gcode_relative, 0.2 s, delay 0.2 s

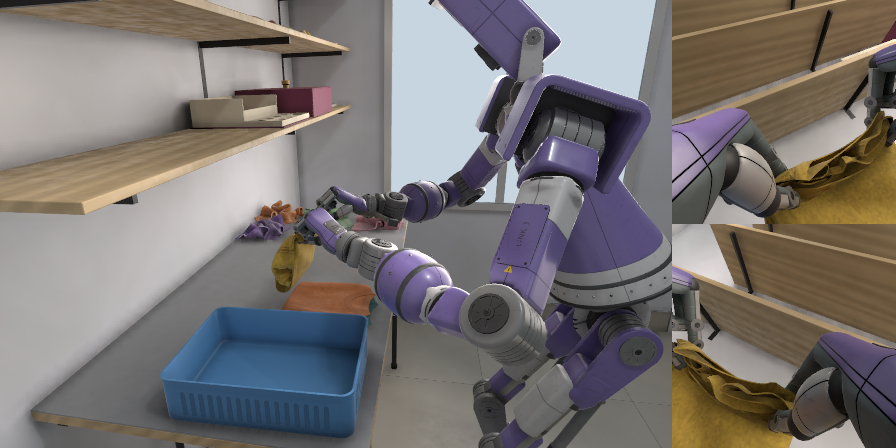R 548 -74 233, 79 40 -47, 42 21 88, 0, tips 15 38 125, 16 55 126, 6 45 63, -10 44 55. L 547 62 233, 79 -41 -47, -41 22 -88, 0, tips 15 -37 125, 17 -54 127, 6 -45 63, -10 -43 56. Base. Camera 268 953 569, 20 -93 -32, -98 -20 -3

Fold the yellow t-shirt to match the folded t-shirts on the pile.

G4 P0
